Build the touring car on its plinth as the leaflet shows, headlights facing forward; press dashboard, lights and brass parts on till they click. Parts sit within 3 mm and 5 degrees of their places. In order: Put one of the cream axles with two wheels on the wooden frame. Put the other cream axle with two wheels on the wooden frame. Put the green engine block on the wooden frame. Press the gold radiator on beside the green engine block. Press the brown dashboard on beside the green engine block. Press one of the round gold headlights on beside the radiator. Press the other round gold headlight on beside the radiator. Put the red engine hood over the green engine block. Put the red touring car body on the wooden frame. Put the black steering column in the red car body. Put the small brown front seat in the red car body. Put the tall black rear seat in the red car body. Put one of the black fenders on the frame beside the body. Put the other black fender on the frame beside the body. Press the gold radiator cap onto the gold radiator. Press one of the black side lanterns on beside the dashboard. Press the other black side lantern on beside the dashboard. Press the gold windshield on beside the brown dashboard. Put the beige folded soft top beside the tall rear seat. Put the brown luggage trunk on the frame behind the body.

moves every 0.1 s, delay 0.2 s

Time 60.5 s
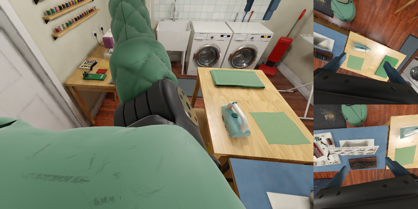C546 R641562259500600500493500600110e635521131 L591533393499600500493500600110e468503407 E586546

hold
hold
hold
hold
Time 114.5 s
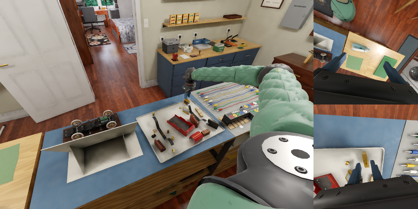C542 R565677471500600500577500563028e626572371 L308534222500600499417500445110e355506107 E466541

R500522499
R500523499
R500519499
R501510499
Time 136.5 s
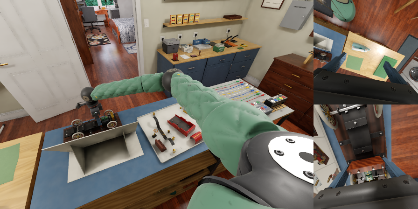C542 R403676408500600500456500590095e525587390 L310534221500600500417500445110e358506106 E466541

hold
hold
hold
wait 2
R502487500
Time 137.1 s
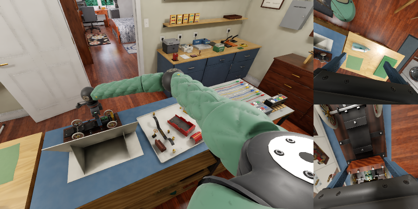C542 R403676408500600500456500590102e525587390 L310535221500600500417500445110e358506106 E466541

R503475500
R507469500e501484504
R515471500
R533477501500499500500
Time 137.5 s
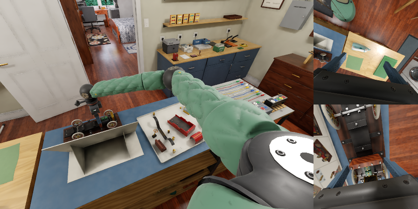C542 R403669408500600500456500590102e526584391 L310535221500600500417500445110e358506106 E466541

R550485501500497500500
R565493501500497500500
R568498499500497500460
R570501498500497500460
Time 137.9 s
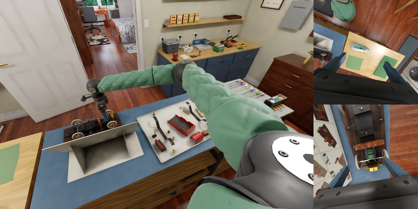C542 R419661408500600500454500589102e540578394 L310535222501600500417500445110e358506107 E466541

R567501496499497499460
R569501494499497499460
R569501491500497500460e558495491
R570501489500497500468e560493488
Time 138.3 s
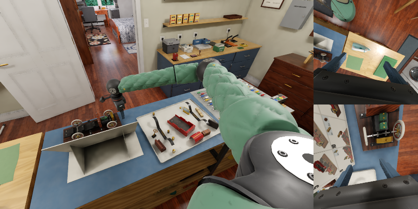C542 R446662407500600500450500587068e565576394 L309534221500600500417500445110e357506106 E466541

R567501487e555492486
R568501484499498499500
R566501481499497499500
R562501480500497500500
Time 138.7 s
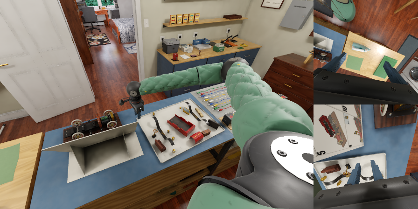C542 R474663402500600501447499585030e592573388 L309535221500600500417500445110e357506106 E466541

R558502479500497500500
R555510478500497500500
R554518478499498499500
R555524477499498499500e537496476
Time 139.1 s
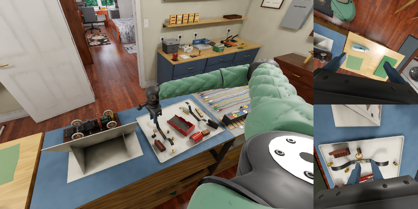C542 R499664393500600501443499582030e616570378 L308535222500600500417500445110e356506107 E466541

R552525477500497500500e534495476
R544527479
R533527484500499500500
R521524490
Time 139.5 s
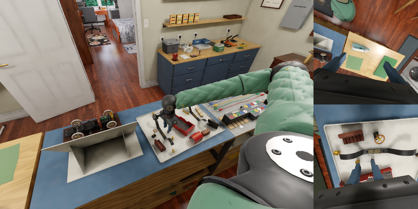C542 R521674384500600500440500580030e633568367 L308535222500600500417500445110e355507107 E466541

R512519495
R505510498
R502503499500499500500
hold
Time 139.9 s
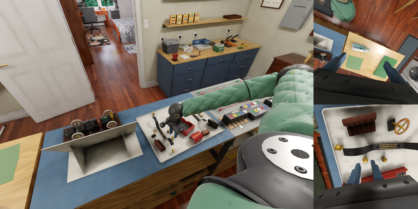C542 R528684380500600500440500580030e638569363 L308535222500600500417500445110e355507108 E466541

R501498499500500500500
hold
hold
R500500499
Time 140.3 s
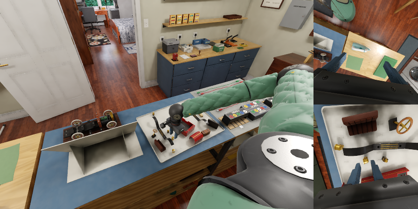C542 R529684380500600500439500579030e638569362 L308535222500600500417500445110e355506107 E466541

R499500499
hold
hold
hold
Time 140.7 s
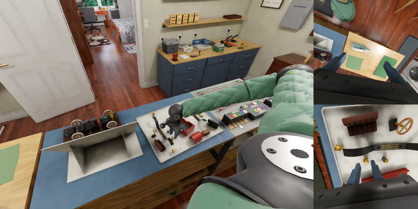C542 R528684380500600500439500579030e638569363 L308535222500600499417500445110e355506108 E466541

R501504500
R501511501500499501500
R501516501
R502517500
R502513499
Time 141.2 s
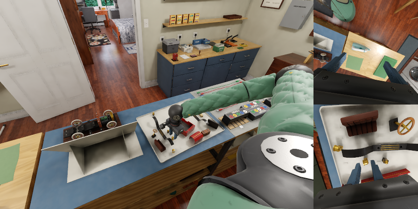C542 R528686380500600500439500579030e637570363 L308535222500600500417500445110e355506108 E466541

R501508499
hold
hold
R501499499500500500477
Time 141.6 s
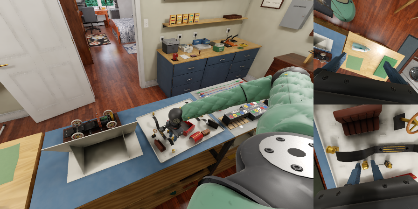C542 R528692380500600500438500579030e636572364 L308535222500600499417500445110e355506107 E466541

hold
hold
hold
hold
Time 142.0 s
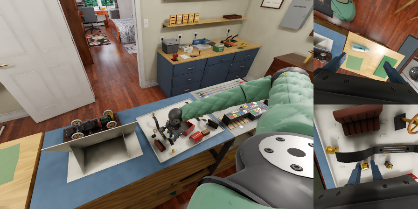C542 R528692380500600500438500579017e636572364 L308535222500600500417500445110e355506108 E466541

hold
R499488501500499500500
R495475504500497500500
R486464510500493500500e493490507
